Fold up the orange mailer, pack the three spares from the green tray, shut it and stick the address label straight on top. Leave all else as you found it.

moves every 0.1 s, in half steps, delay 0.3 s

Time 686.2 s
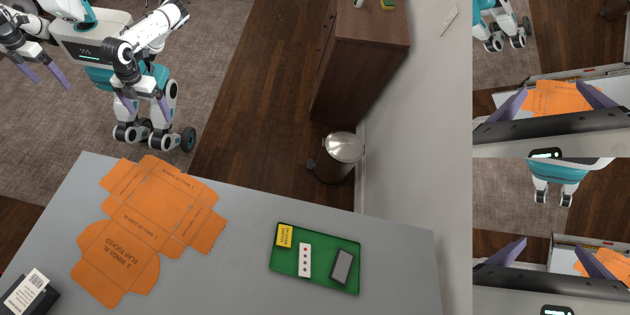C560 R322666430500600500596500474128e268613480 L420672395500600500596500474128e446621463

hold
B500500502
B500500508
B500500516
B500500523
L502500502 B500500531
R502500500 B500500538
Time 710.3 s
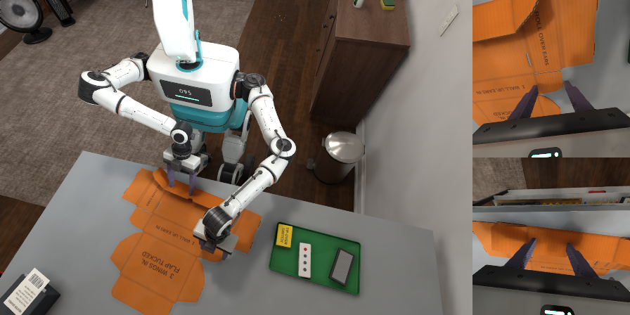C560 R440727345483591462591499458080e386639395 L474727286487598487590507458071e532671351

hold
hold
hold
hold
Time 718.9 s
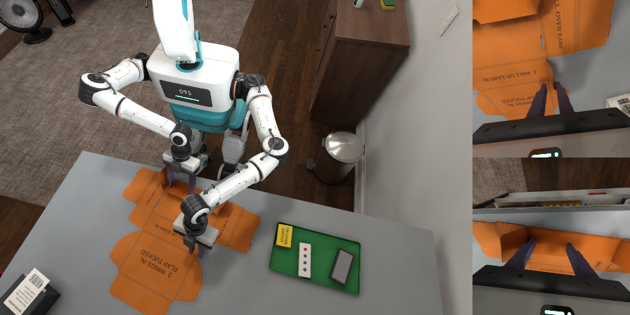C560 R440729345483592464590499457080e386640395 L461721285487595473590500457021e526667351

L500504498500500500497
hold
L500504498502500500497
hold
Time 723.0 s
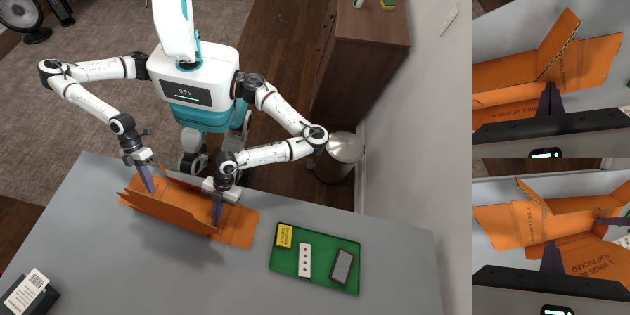C560 R415712337521580443580453464000e344643417 L475729313479586454591500459002e561674365

R441500426491502485500
R452512422495500495500e509516474
R476546448
R497576484
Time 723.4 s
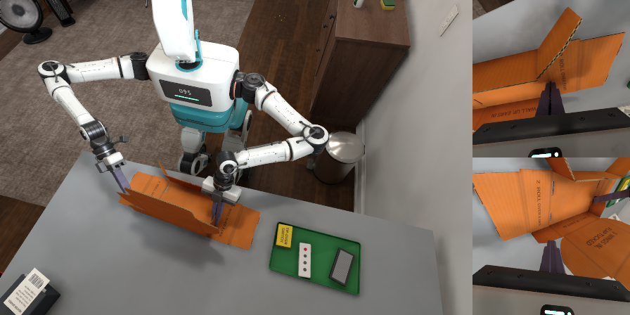C560 R399710328535567434569434470000e330656431 L475729313479586454591500459002e561674365

R518564521
R533530545500500502500
R537510562505500507500
R538504568511498512500 L500500500
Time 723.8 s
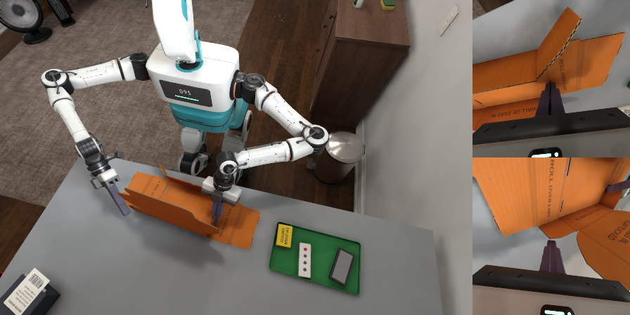C560 R394719319536565434568433471000e331661426 L475730313479586454591500459002e561674365

R550500560516494517500e521462480
R564500545521492522500
R572502523523494524500
R572502502523494522500
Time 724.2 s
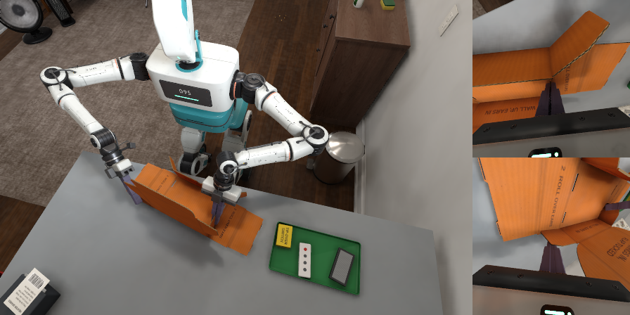C560 R403723333533571437573439469000e330660429 L475729313479586454591500459002e561674365

R568502483523494522500
R561500468523494524500 L498500500498502500500
R553500449523496524500
R542504441523496522500
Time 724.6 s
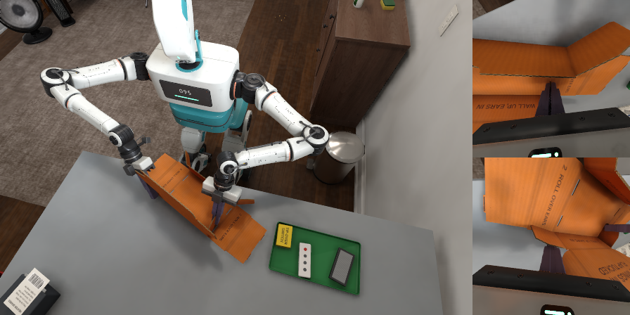C560 R417724336522585452583458464000e342650415 L476730313480586454592500460003e561674365

R529512462518496517500
hold
L482508514
hold
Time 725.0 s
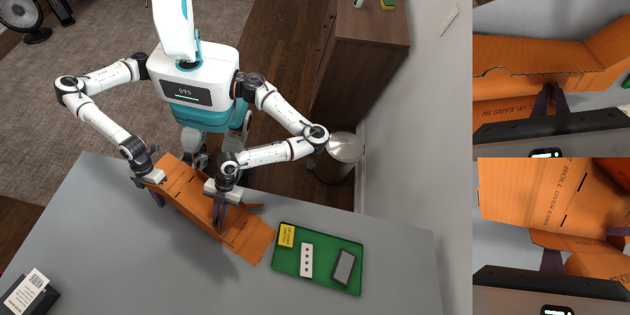C560 R426721326512592463589473462000e361647401 L477729311482585451593498463017e561674366

hold
hold
hold
R500500500500500500500 L500502500500500500500
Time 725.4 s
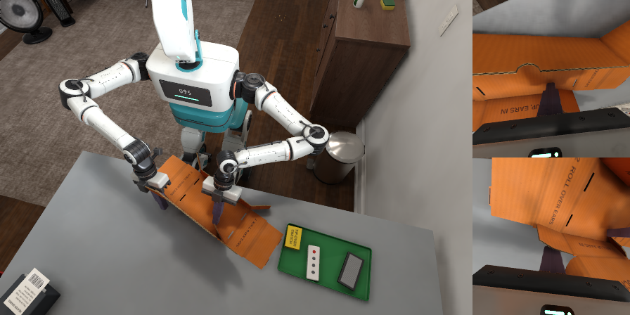C560 R427723326510593465589476462000e365648398 L475729313480585452591499459000e561674365

hold
L500502498
R500502498
hold
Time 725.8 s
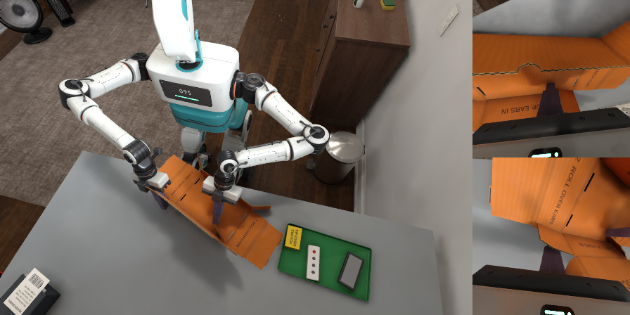C560 R427723326511593465589475462000e365648398 L475729313480585452591499459000e561674366

hold
R484494513
R470486526
R461480532 L500508500
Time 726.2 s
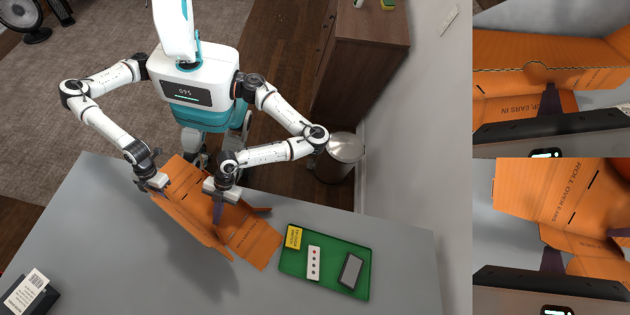C560 R427723326510593465589476462000e365648398 L475729312480585452591499459000e561674366

R463478532 L500516500
R474460536502506498500 L500520500
R487442539503512495500 L500518500
R495446536507520493500 L502518500
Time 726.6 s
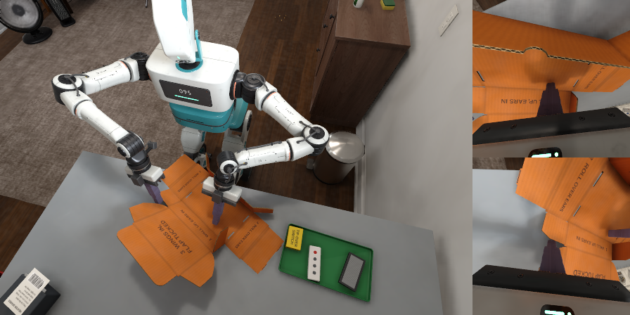C560 R421720331510593465589476462000e359646402 L475730313479585452591499459000e561674366

R501464526510528488500
R509476523512532488500
R515478524510534488500e508478509
R521482522509534486500e510478508
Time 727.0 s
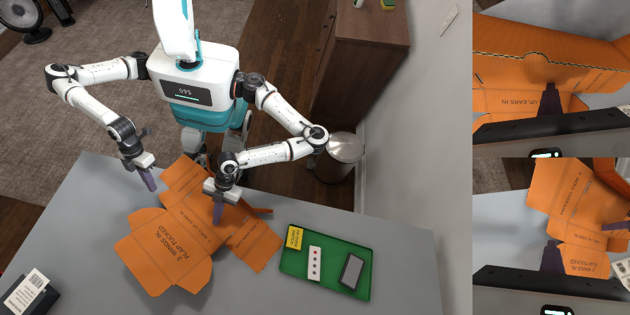C560 R419709339510594467583473451000e354641409 L475731313479585451591499459000e562675366

R525490524509532486510
R529494523509532486508
R532496520509532486514
R534500520509532486500
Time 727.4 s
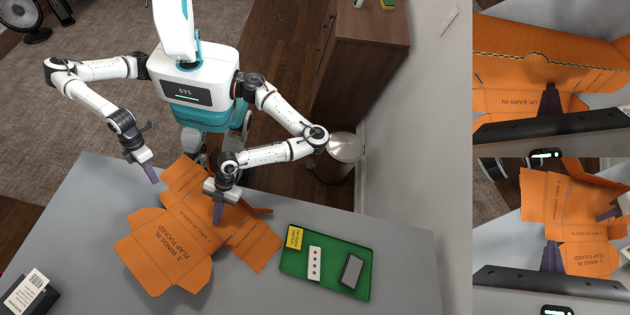C560 R421704344512595470567470432000e355637411 L475731313479585451591499459000e562675366

R534500520509532486518
R534500520509532486500
R532502518509532486522
R534504518510532488500
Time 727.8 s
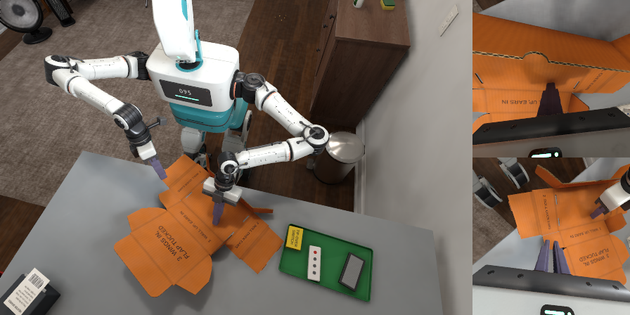C560 R429703350515595474542470415008e357634411 L475731313479585451591499459000e562675366

R536504515510534488507
R535504514508534486500e518484499
R535506514508532486507e516486501
R537508511509532486500e518490497
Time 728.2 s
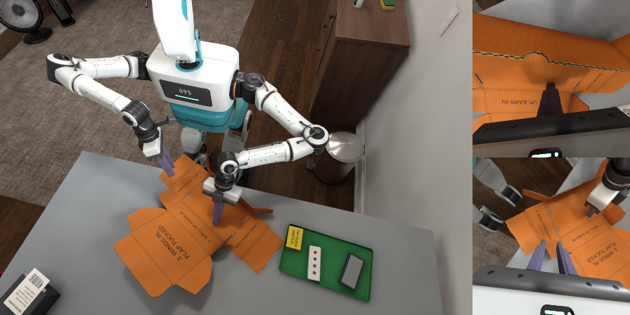C560 R437704354518595476517473405035e360632410 L475731313479585451591499459000e562675366

R536510509509532486507
R536510507509532486500
R536512507509532486508
R538512507509532486500
